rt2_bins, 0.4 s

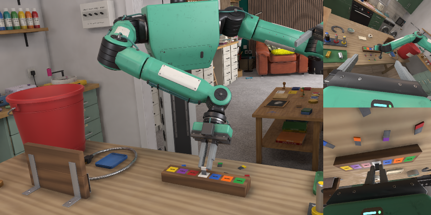R 726 -115 55, 47 -40 -78, 63 77 -1, 13. L 640 283 339, 26 -89 -38, -85 -40 35, 110. Camera 1522 -357 453, -95 16 -25, 18 98 -9

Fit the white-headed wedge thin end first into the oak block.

0 128 128 124 128 128 128 235 128 128 128 128 128 128 0
